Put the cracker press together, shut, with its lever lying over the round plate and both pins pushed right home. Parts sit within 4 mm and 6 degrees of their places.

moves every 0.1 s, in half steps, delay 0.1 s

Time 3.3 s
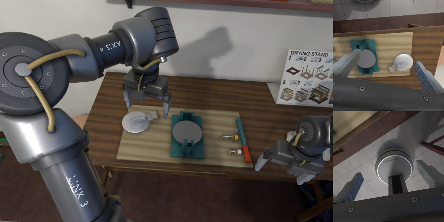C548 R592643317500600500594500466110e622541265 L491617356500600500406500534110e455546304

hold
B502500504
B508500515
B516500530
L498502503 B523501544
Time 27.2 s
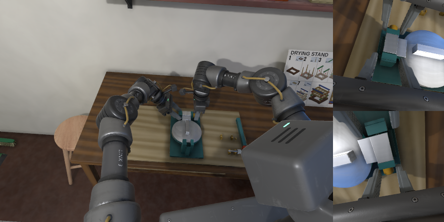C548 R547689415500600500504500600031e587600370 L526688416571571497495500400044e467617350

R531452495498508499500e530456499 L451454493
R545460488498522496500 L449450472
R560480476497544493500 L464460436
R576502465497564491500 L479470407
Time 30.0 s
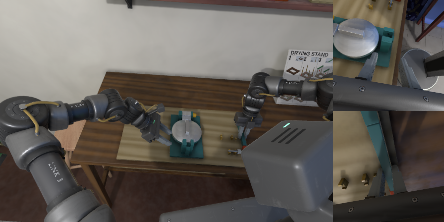C548 R601698390499597475600499495015e641603369 L512670366571571497497500400044e421597325

hold
R500496500
R500484500
R500468500
R496442499500496500500e500458493
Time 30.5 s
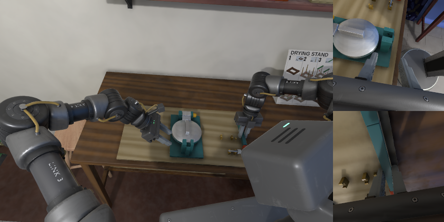C548 R601696391499597476600500495015e642601369 L512670366571571497497500400044e421597325

R491424499500490500500e493446493
R478432500500472500500e472448498
R468454500500454500500e452460506
R458474500498440499500e434470510
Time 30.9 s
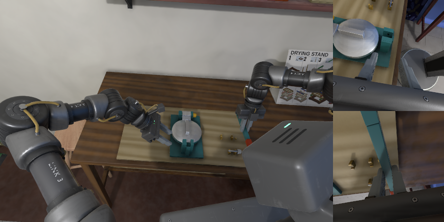C548 R599684390502597476600500509015e640593368 L512670366570571497496500400044e421597325

R453484501498434499500e427474510 L500500500
R451490500500432500500e427478507
R451488500500432500500e427476503
R451488500500430500500e428478501
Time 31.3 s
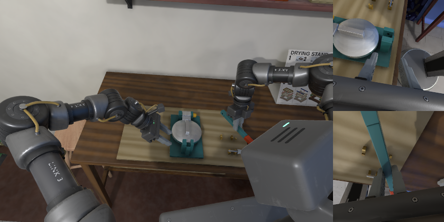C548 R588681391514597480581500558015e622587370 L512670366571571497497500400044e421597325

R452488503500432500500e431476498
R449488503500430500500e433476495
R449490503500432500500e437480493
R449490503500430500500e439480489
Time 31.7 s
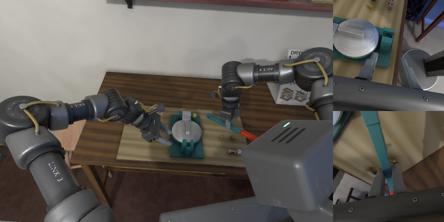C548 R578679391522597489544500590015e609582369 L512670366571571497497500400044e421597325

R449488503500432500500e443478487
R449488503500430500500e449478486
R449488503500430500500e451478486
R449488503500430500500e455478484
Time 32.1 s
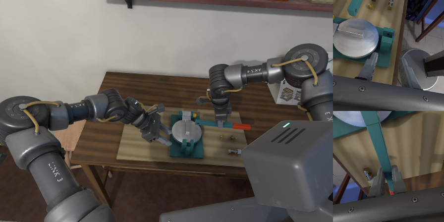C548 R567677392524597501496500600015e598578366 L512670366571571497496500400044e421597325

R447488502500432500500e457480482
R447488502500432500500e468488487
R446488504500432500500e476496493
R444490503500430500500
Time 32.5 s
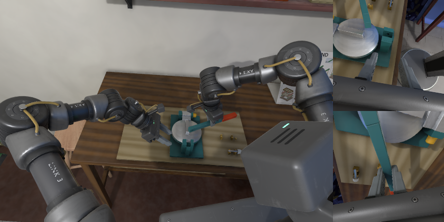C548 R556675393521597512449500586015e591575363 L512670366571571497497500400044e421597325

R446490501500430500500
R446488501500432500500
R446488501500432500500
R443488502500430500500
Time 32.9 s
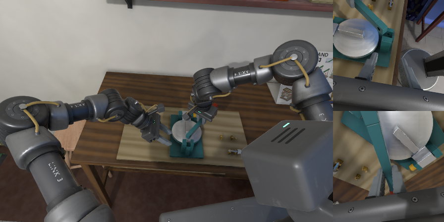C548 R545673393513597520414501552015e586573361 L512670366571571497497500400044e421597325

R443490502500432500500
R451492500502440501500e492500497
R458496500502448501500e500506503
R476508500500466500500
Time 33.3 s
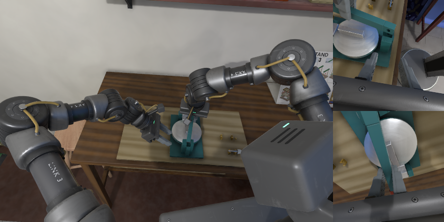C548 R535671393503597524401500510015e584573360 L512670366571571497497500400044e421597325

R490518500500486500500
R498516499
hold
hold
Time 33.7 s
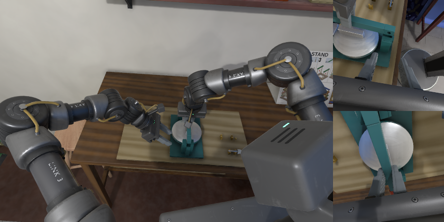C548 R533674393501597524400500504015e583575361 L512670366571571497497500400044e421597325

hold
R500498500500498500500
hold
R499504502
R500508503503500500500
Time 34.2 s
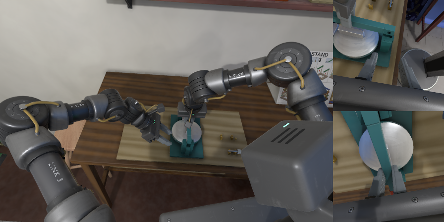C548 R533675393501597524400500503015e583575361 L512670366571571497497500400044e421597325

R502512501
R500516500
R500522500
R501526498
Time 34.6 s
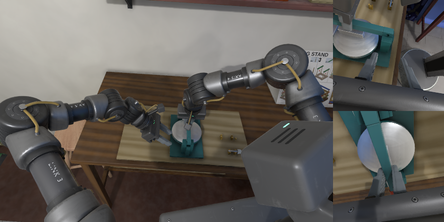C548 R533678393501597525400501503015e583577361 L512670366571571497497500400044e421597325

R500522497502498501500
R501516496
hold
R501500498
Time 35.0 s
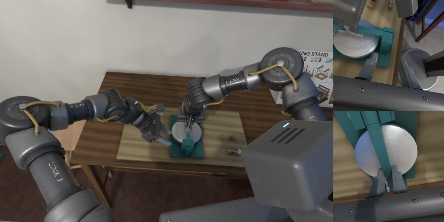C548 R533682393500597525400500502015e583580363 L512670366571571497497500400044e421597325

hold
hold
R500500500500500500516
hold
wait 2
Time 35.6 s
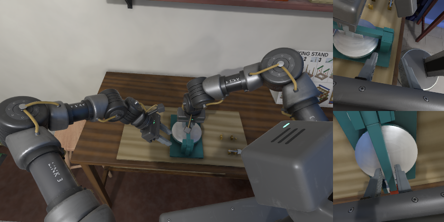C548 R533682393500597525400500503031e583580363 L512670366571571497497500400044e421597325

R500492500
R500478500
R504462498500502500505
R508450496500506500500
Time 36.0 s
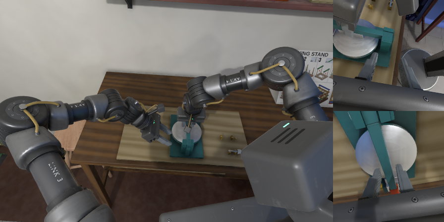C548 R533679393500597525400500503031e584577362 L512670366571571497497500400044e421597325

R521458490498516499500
R541482483496530499500e524480497
R567506474492548501500e540494509
R587520466491566503500
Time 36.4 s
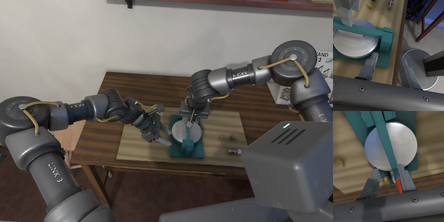C548 R539673391504597523402500518036e589573361 L512670366571571497497500400044e421597325

R602526459489576505500
R604526456488580506500
R605526454489582509500 L504502501
R605528454489582509500e610522513 L513508502
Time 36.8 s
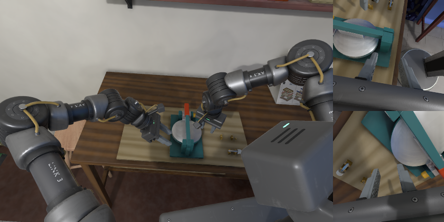C548 R559678382509599512424499565036e607577367 L512670366571571497497500400044e421597325

R604528456490582510500e611520504 L531520505
R603526457493582510500 L551532507
R596524460495576511500 L558538508
R586522465498568510500 L553536508
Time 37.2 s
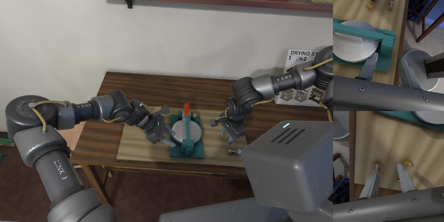C548 R580683374505600502472500596036e632582367 L520675367571571497496500400044e427601331

R564516474499552509500 L539530503
R541510483499534504500 L526524498
R520504489499518502500 L514516498
R506502495500508500500 L506506499
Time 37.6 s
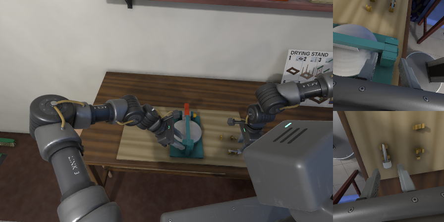C548 R592686369500600500505500600036e645586364 L527681368570571497496500400044e432605335

L502502501
hold
hold
R500510500500498500500
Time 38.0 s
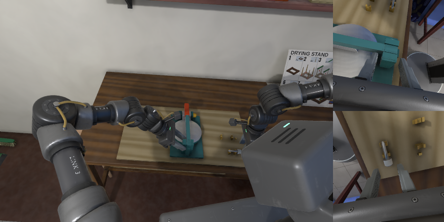C548 R593687369500600500507500600036e645586364 L528681368571571497497500400044e432606335

R502522501500496500500
R502536501
R500544500500498500500
R500540500500498500500
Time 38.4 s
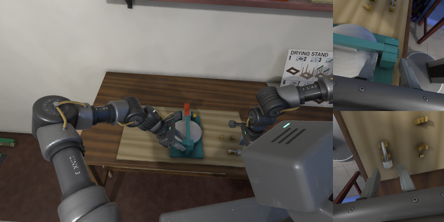C548 R593692369500600500505500600036e644591366 L528681368571571497497500400044e432606335

R500530500
R500516500
hold
hold
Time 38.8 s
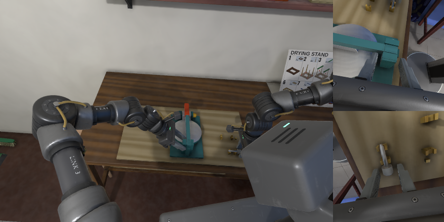C548 R593697369500600500504500600036e644594367 L528681368571571497497500400044e432605335

R500498500500500500464 L500500500500500500460
L500500500500500500460
L500500500500500500460
L500498500500500500463
hold
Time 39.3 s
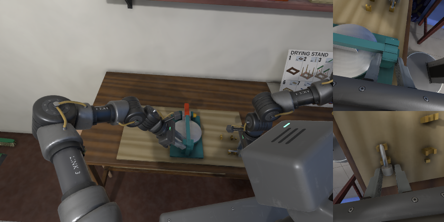C548 R593697369500600500504500600019e644594367 L528681368571571497497500400028e432606335

hold
R498498499
R498486499
R496472499
R477464498
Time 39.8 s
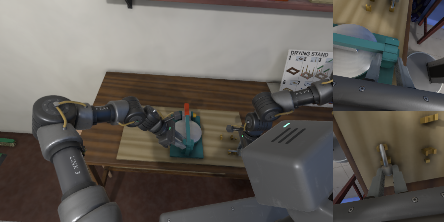C548 R593695369500600500504500600018e644592366 L528681368571571497497500400028e432606335

R453464497
R423468498
R403472496500498500500
R391474495
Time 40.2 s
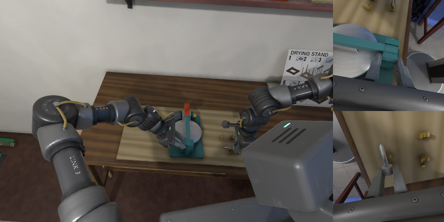C548 R584689369500600500504500600018e637589367 L528681368570571497497500400028e432606335

R391474495
R403478496e407482504
R420482496
R443488497500498500500
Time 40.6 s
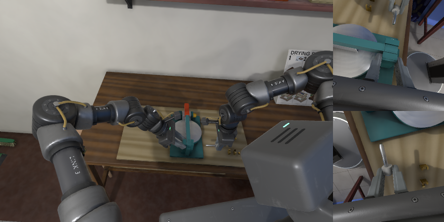C548 R561684367500600500504500600018e613585369 L528681368570571497497500400028e432605335

R464494499
R484500501
hold
R500500500
